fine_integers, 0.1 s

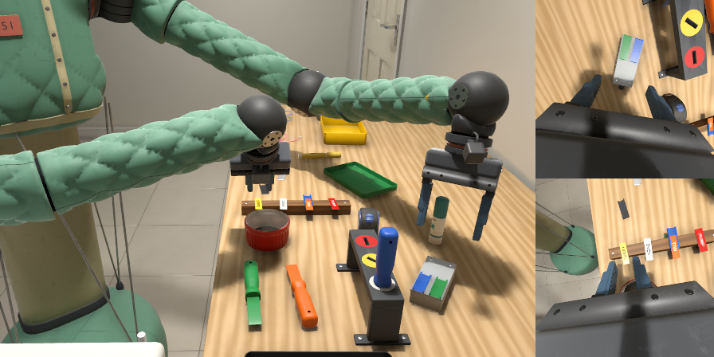R 601 283 89, -44 33 -83, 59 81 1, 28. L 949 410 107, 9 -24 -97, -94 -34 0, 78. Camera 1261 -233 497, -70 57 -42, 63 78 0
60055,28310,8945,-7975,-24497,-2482,2771,94927,41045,10712,24387,-17053,3212,7800

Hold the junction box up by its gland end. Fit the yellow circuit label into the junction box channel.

59944,28380,8376,-7921,-24507,-2457,2771,94918,40990,9949,24341,-17101,3203,7800
